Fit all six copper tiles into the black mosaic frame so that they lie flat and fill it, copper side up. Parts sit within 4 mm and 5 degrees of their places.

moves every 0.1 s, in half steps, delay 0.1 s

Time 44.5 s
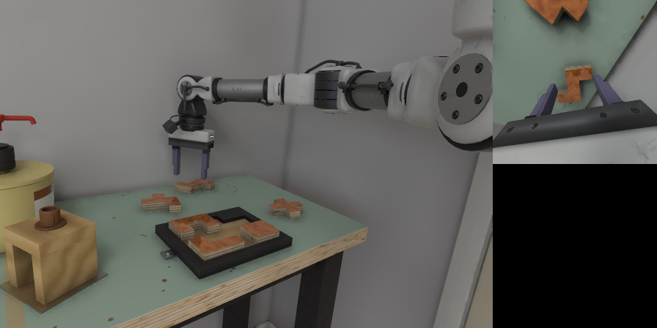C514 R465562452500600500404500530070e545497411

hold
hold
hold
R501516498
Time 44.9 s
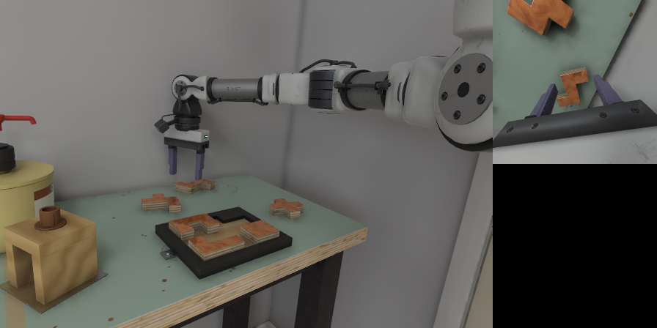C514 R463562451500600500407500537070e543497410

R501530498
R500534500
R500530500
R500520500
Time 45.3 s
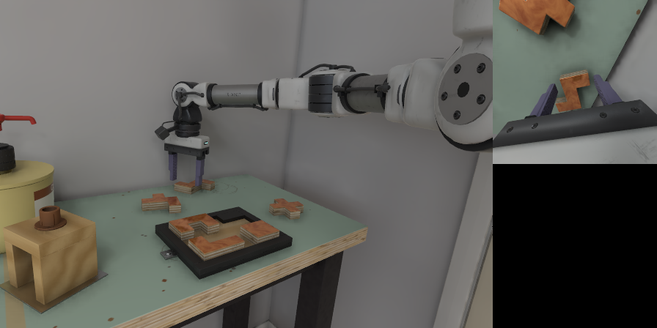C514 R463567451500600500407500537070e543500410

R500510500
hold
hold
R500500500500500500476
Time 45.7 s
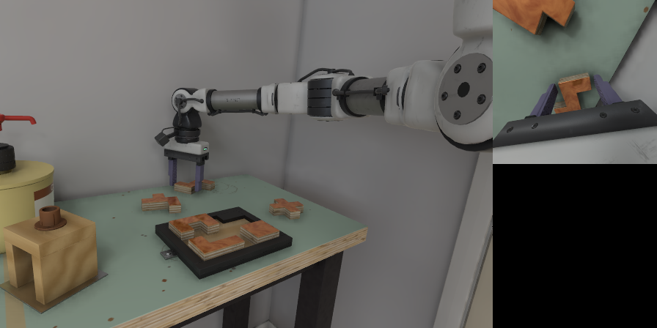C514 R463570451500600500407500537070e543501410

hold
hold
hold
hold
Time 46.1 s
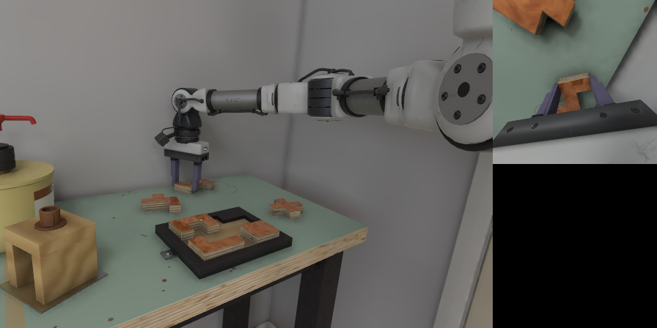C514 R463570451500600500407500537054e543501410

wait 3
R500486500
R501472498
R508452484500506500500
R517442466498512499500
